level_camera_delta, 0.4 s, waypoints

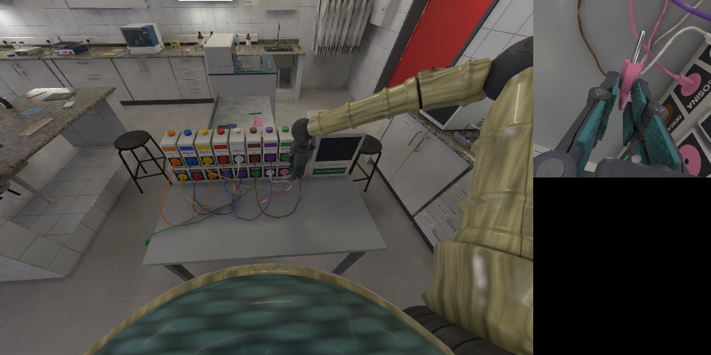R 134 597 570, 0 100 0, -24 0 97, 16. Camera 777, 0 74 67, 100 0 0

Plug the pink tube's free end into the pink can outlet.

R500500500500574500484
